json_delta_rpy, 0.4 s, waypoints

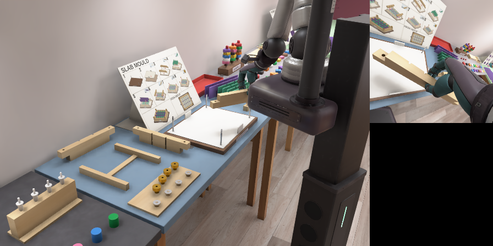R 367 -76 1022, 4 -1 -100, 98 -18 4, 20, tips 15 29 124, 23 63 126, 6 63 125, -10 43 56, -22 42 51. Base. Camera -552 928 1524, 72 -54 -44, -60 -80 1

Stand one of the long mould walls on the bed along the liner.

{"arm": {"position": {"x": -22.1, "y": 62.9, "z": -23.5}, "rotation": {"roll": 0.5, "pitch": -0.5, "yaw": 31.4}, "grip": 0.05, "thumb": {"thumb_x": 0.9, "thumb_y": 11.3, "thumb_z": -2.8}, "index": {"index_x": -0.9, "index_y": -6.2, "index_z": -1.7}, "middle": {"middle_x": -0.3, "middle_y": -5.3, "middle_z": -1.9}, "ring": {"ring_x": -0.1, "ring_y": 0.3, "ring_z": -0.2}, "little": {"little_x": 0.4, "little_y": 0.0, "little_z": 0.0}}}
